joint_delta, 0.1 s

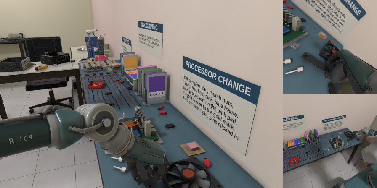R joints 68 85 -79 104 65 -44 31, 527 -411 42, 5 0 -100, 100 -4 5, 26, tips 15 26 125, 24 66 125, 6 66 125, -10 40 66, -21 40 59. Torso joints 607. Base. Camera 371 -772 429, 34 86 -38, 93 -37 -1

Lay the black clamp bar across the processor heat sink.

R491497495494498514497495t500502500i500499500m500499500r499500500l500499500
